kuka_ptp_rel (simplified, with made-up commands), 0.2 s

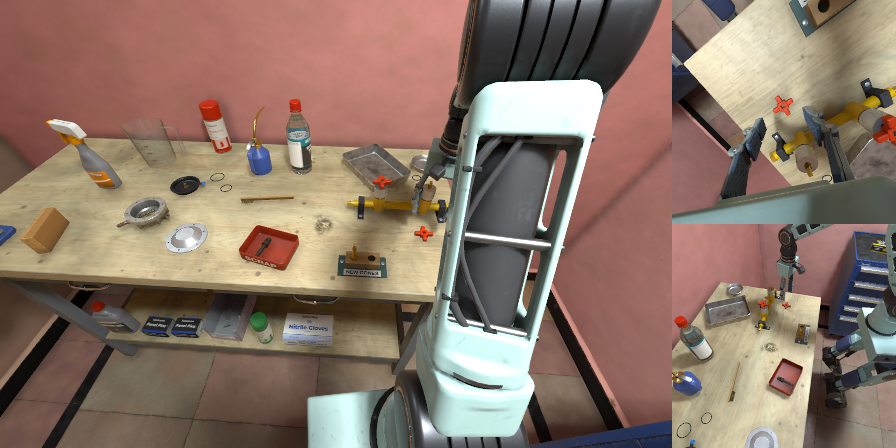R joints 5 24 -19 100 10 57 -1, 485 -168 100, 1 0 -100, 46 89 1, 66. Torso joints 354. Camera -1 128 590, 68 -6 -73, -9 -100 0

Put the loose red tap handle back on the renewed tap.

PTP_REL {A1 2.74, A2 1.36, A3 3.37, A4 2.55, A5 -0.58, A6 -4.60, A7 -13.76}
